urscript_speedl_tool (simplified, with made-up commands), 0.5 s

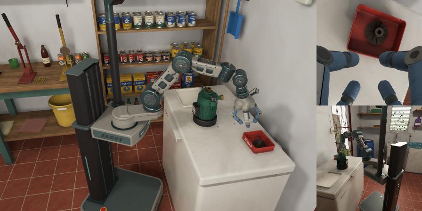R 485 772 1046, 32 94 -7, -26 2 -97, 48, tips 0 -33 157, 33 0 157, 0 33 157, -34 0 157. Base. Camera 927, 0 54 84, 100 -1 0

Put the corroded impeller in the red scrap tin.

speedl(in_tool([-0.052, 0.011, -0.110, -0.02, 0.05, -0.38]), a=5)
rq_move(178)
set_thumb([0.000, 0.000, 0.000])
set_index([0.000, 0.000, 0.000])
set_middle([0.000, 0.000, 0.000])
set_ring([0.000, 0.000, 0.000])
set_base([0.000, 0.000, 0.000])
